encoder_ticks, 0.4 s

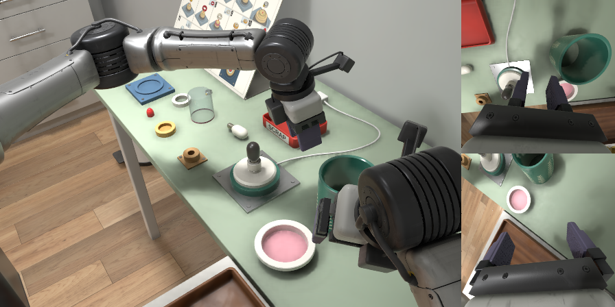R joints 58 30 -41 121 -107 101 30, 470 -94 205, 23 43 -88, 70 -70 -16, 94. L joints 83 35 -79 95 77 -88 -138, 591 151 148, 20 -6 -98, -28 -96 0, 34. Torso joints 333. Base. Camera 184 -305 635, 37 66 -65, 83 -55 -9
2710,2394,1579,3429,828,3197,2385,94,2994,2444,1147,3125,2924,1044,480,34,333,0,0,2048

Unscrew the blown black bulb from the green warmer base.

2711,2394,1580,3429,829,3198,2386,94,2992,2552,1132,3187,3008,983,450,39,332,0,0,2048
